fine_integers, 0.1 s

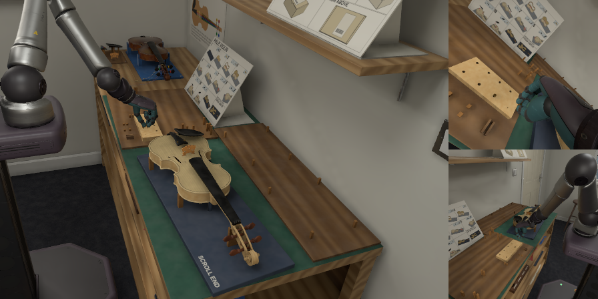R 438 98 81, 9 1 -100, 99 11 9, 0, tips 15 37 124, 23 52 125, 6 52 124, -10 41 60, -22 40 55. Base. Camera 150 -1195 775, 37 77 -52, 92 -39 8
43777,9818,8145,20597,22923,1012,0,1485,3713,12417,2318,5208,12539,599,5195,12448,-1035,4101,6039,-2175,3990,5479,0,0,0

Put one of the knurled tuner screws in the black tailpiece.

44402,7947,10568,17964,25137,1086,0,1500,4027,12330,2277,5093,12471,595,5061,12429,-1051,4113,6012,-2132,4000,5515,2,-8,0
